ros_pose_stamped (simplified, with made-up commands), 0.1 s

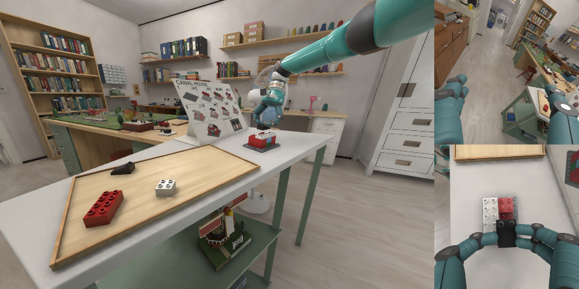R 451 -623 80, 6 35 -93, 99 -13 2, 25, tips 0 -21 130, 12 21 131, -12 21 131. L 156 416 380, 93 1 -37, 15 -92 37, 126, tips 0 75 145, 12 -74 147, -12 -74 147. Base. Head -45 19. Camera 168 -66 203, 67 -67 -33, -71 -71 0
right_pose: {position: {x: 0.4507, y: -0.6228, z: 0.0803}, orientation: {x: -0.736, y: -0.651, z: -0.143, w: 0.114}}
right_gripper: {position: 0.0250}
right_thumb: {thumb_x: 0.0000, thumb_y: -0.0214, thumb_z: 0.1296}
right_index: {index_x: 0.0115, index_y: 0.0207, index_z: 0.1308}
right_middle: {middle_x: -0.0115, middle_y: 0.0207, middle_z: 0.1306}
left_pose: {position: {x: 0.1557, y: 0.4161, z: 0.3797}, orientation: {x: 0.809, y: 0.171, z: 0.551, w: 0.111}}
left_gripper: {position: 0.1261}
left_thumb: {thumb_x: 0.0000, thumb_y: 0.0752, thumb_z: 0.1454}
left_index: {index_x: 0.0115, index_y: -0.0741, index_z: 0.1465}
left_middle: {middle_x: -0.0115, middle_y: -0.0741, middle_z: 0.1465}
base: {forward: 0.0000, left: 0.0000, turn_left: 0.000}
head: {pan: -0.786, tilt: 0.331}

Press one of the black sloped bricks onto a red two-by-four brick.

right_pose: {position: {x: 0.4501, y: -0.6235, z: 0.0804}, orientation: {x: -0.737, y: -0.652, z: -0.140, w: 0.111}}
right_gripper: {position: 0.0103}
right_thumb: {thumb_x: 0.0000, thumb_y: -0.0110, thumb_z: 0.1240}
right_index: {index_x: 0.0115, index_y: 0.0123, index_z: 0.1268}
right_middle: {middle_x: -0.0115, middle_y: 0.0122, middle_z: 0.1267}
left_pose: {position: {x: 0.1553, y: 0.4165, z: 0.3797}, orientation: {x: 0.809, y: 0.171, z: 0.551, w: 0.111}}
base: {forward: 0.0000, left: -0.0002, turn_left: 0.000}
